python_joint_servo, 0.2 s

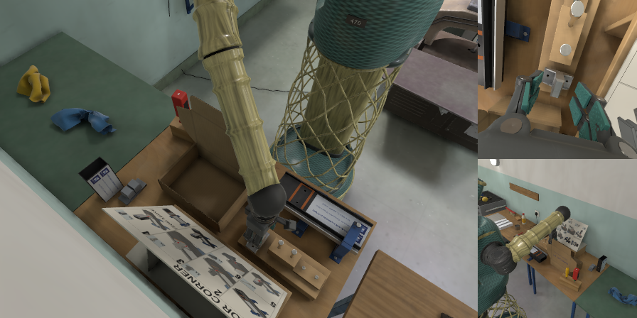R joints 106 6 40 80 -59 -49 -28, 817 30 132, -1 -1 -100, 99 -13 -1, 60. Torso joints 828. Base. Camera 1102 125 988, -46 -27 -84, -51 86 0
arm.servo_j([1.844, 0.107, 0.696, 1.399, -1.023, -0.854, -0.486])
arm.gripper.move(0.060)
torso.move(0.828)
base.move(0.000, 0.000, 0.000)

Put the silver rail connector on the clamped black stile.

arm.servo_j([1.804, 0.102, 0.691, 1.379, -1.050, -0.833, -0.477])
